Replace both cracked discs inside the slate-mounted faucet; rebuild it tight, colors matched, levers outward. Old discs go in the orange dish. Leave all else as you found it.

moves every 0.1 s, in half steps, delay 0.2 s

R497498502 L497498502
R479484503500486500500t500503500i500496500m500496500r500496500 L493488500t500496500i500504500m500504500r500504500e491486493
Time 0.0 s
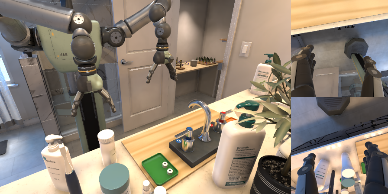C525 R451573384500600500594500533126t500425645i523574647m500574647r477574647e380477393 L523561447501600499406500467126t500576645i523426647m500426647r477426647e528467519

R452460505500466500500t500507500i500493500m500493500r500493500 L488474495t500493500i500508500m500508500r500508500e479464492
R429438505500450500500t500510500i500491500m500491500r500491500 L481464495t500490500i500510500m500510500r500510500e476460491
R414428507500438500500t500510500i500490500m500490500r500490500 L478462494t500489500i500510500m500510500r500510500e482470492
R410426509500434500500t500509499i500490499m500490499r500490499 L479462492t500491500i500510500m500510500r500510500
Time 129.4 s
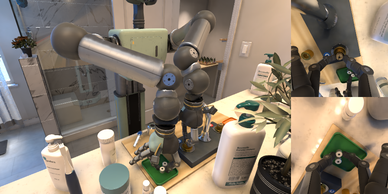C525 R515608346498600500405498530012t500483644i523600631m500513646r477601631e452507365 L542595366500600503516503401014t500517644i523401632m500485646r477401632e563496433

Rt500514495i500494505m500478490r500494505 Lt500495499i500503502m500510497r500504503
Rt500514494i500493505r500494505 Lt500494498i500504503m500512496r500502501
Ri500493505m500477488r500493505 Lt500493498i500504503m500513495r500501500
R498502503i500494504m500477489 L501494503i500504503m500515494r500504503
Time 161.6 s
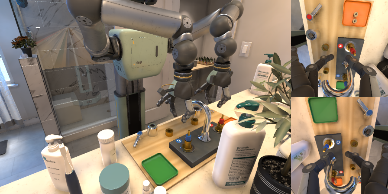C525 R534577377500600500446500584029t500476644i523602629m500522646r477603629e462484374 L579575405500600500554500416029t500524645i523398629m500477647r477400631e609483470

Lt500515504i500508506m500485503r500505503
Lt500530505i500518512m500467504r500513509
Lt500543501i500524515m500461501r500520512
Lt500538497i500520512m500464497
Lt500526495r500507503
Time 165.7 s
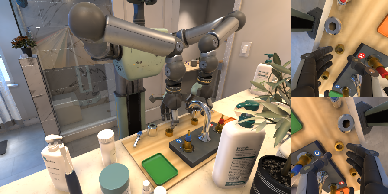C525 R528594395499600508482492598039t500470645i523527646m500527646r477526647e463496369 L565593417493600505581508442038t500530645i523474646m500474646r477474646e613494467

R499500502 L499500502
hold
hold
hold
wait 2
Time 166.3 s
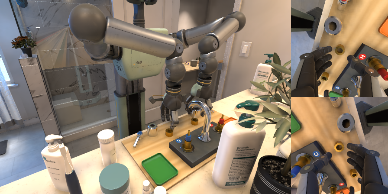C525 R528595395499600508482492598040t500470645i523528646m500528646r477528646e463496369 L565593417493600505581508442040t500530645i523472647m500472646r477472647e613495466

R500498500 L500498500
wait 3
R497534505e511516498 L495534504e498516489
R496566507e518534495 L494566506e498536480
R498564503 L496564502e500538481
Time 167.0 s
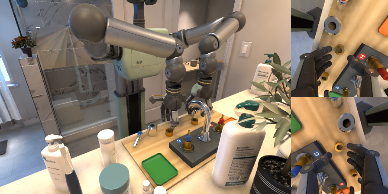C525 R529595395499600508482492598040t500470645i523528646m500528646r477528646e464497369 L565594416493600505581508442040t500530645i523472647m500472646r477472647e612496465

R500544500 L498544499
R499522502 L498522503
hold
hold
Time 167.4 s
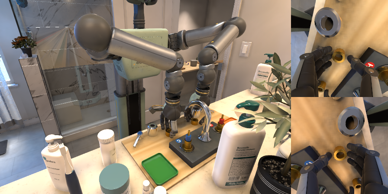C525 R528608395498600508482492598040t500471645i523528646m500528646r477528646e467503368 L565607416493600506581509442040t500530645i523472647m500472646r477472647e612502463

hold
Rt500501500i500499500m500499500r500499500 Lt500497500i500502500m500501500r500502500
Rt500505500i500496500m500495500r500495500 Lt500494500i500505500m500505500r500505500
Rt500508500i500492500m500492500r500492500 Lt500491500i500508500m500508500r500509500
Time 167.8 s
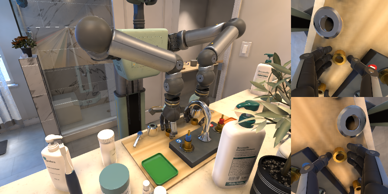C525 R528608395499600508481492598040t500471645i523528646m500528646r477528646e467503368 L565607417493600505581508442040t500530645i523472647m500472646r477472647e613502463

Rt500511500i500490500m500490500r500489500 Lt500489500i500510500m500510500r500510500
Rt500503500i500499500m500501500r500499500 Lt500498499i500504500m500501500r500503500
Rt500509497i500499499m500495498r500498499 Lt500489496i500502499m500505498r500502499
Rt500518492i500495497m500488496r500494497 L499500502t500480491i500506497m500512496r500506497
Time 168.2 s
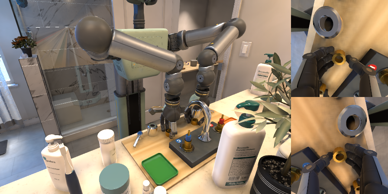C525 R528608395499600508482492598031t500476645i523520646m500524647r477520647e467503368 L565607417493600505581508442031t500524646i523481647m500475647r477481647e613502463

Rt500525488i500489496m500483494r500489496 Lt500473487i500510495m500517494r500511495
Rt500522490i500491497m500482494 Lt500477489m500520494
Rt500521491i500492498m500474492r500491497 Lt500478490i500509497m500527492r500507498
Rm500472492 Lm500528491r500505499
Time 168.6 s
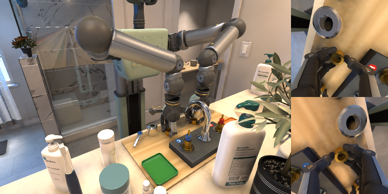C525 R528608395499600508482492598029t500482642i523514643m500529647r477514644e467503368 L565607417493600505581508442029t500518643i523485644m500471647r477487644e613502463

Ri500495499m500472491
Rt500521491i500497500m500472491 Lr500502499
R499492502 L499492502
R499456502 L499464502
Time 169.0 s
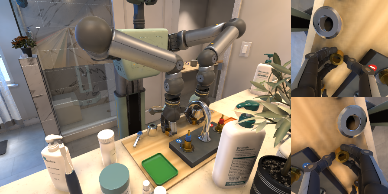C525 R528608395499600508482492598029t500482643i523511643m500528647r477512644e467503368 L565607417493600505581508442028t500518643i523486644m500472647r477490643e613502463

R499414502 L499434502
R498386503 L499412502
R497380505e479420525 L499408502500498500500e495448523
R500394500500488500500e486414534 L500410500500496500500e492448521
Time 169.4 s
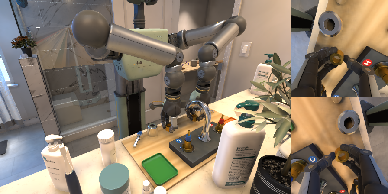C525 R528596395499600508482492598028t500482643i523511644m500528647r477512644e463495370 L565597417493600505581508442028t500518643i523486644m500472647r477489643e613495466

R504422493498470499500e492434531 L502418497500490500500e486446522
R508458484497446498500e503464521 L507434493500480500500e483448520
R511484476496424495500e510478514 L512448489499470497500e489462514
R512496474496412495500e514482511 L515472484499454497500e498488506
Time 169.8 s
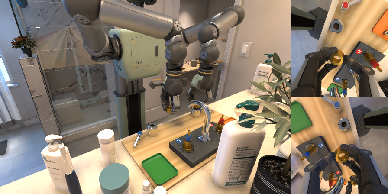C525 R529576394499600507466493594028t500482643i523511644m500528647r477512644e460480376 L565579416493600504584508447028t500518643i523486644m500472647r477489643e610483472

R513498473493406496500e516482515 L520490480498440496500
R513500473492404497500e517490511 L525498476498430496500e503506499
R514498474492404497500e516494508 L525498476497426498500e497496501
R512498474492404497500e515490510 L525498476496426500500e500498500
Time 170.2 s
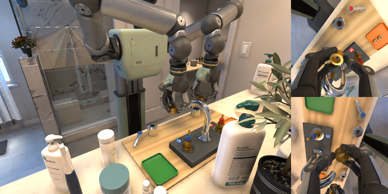C525 R532575388499600502415498552028t500482643i523511644m500528647r477512644e463476379 L569574412494600501598506482028t500518643i523486644m500472647r477489643e610482473

R512498474493402500500e516484515 L525498476496426500500
R512498474492404502500t500520491m500471490r500494498e520484517 L525498476497426501500
R513498473491404504500e520484517 L525498476496426502500t500479491m500528490r500501500
R512498474492406505500e521484518 L525498476493426503500
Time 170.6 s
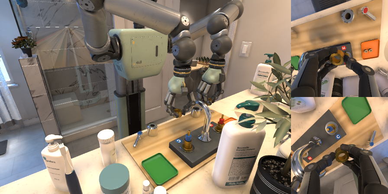C525 R535575381500600497402499482028t500482643i523511644m500528647r477512644e466473382 L575574406495600495592506538028t500518643i523486644m500472647r477489643e611483473

R512498474494406506500e520484520 L525500476495426504500
R512498474493404507500 L522500476497430505500
R512498474490404508500e520494513 L521504478495436504500
R511500476492412509500 L515518484495448504500
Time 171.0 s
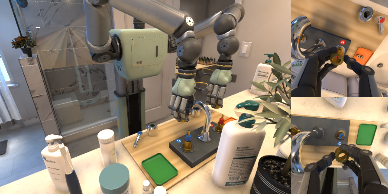C525 R538575375500600492438493422028t500482643i523511644m500528647r477512644e470469386 L581574400496599490558511581028t500518643i523486644m500472647r477489643e613487473

R510510478495422508500 L510532488498460503500
R507536485494444506500 L507544493499474502500
R503564492496468502500 L503548495497484501500
R499566497499486502500 L501544498
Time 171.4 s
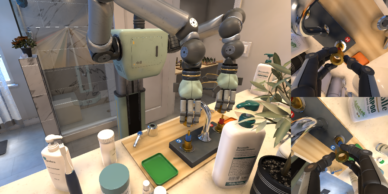C525 R541577369501599487496487401028t500482643i523511644m500528647r477512644e474469388 L585579396497599487525514596028t500518643i523486644m500472647r477489643e615493471

R500550500 L499536502
R496524502 L498520503500500500500e498508492
hold
R498496503 L496496502
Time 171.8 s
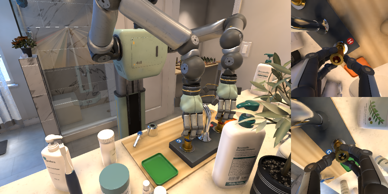C525 R541590369500599486506486401028t500482643i523511644m500528647r477512644e478475385 L586589395497599486520514597028t500518643i523486644m500472647r477489643e616497470

Rt500519492i500497498m500471489
Lt500479491m500529489
R498500499 L498500499
R497502501 L498500499
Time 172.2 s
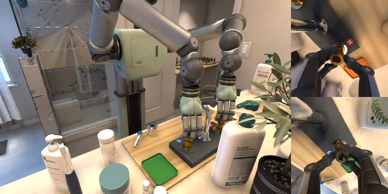C525 R541590369501599486506486401028t500482643i523510643m500528647r477512644e478475385 L585589396497599486520514597028t500518643i523486644m500472647r477489643e616497470

R497502501 L499504502
R496504502 L499506502
R498506503t500520492i500499500r500495499 L499508502
R499506502 L496508502
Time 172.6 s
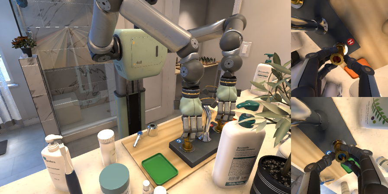C525 R541591368501599486506486401028t500481643i523510643m500527647r477512644e478476384 L586590395497599486520514597028t500518644i523486644m500472647r477490643e616497470

R497506501 L496508502
R497506501t500522491i500497499m500470489r500494498 L499506502
R499506502 L499506502
R499504502 L497506501
